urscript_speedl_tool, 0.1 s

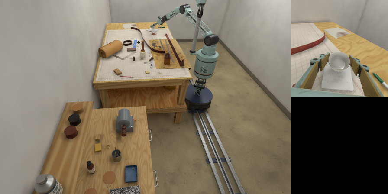R 134 1171 3312, -68 55 49, 58 0 81, 86. Base. Camera 2184, 0 66 75, 100 0 0

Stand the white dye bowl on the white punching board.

speedl(in_tool([-0.082, -0.007, 0.070, 0.00, 0.00, 0.00]), a=5)
rq_move(153)
set_base([0.000, 0.000, 0.00])
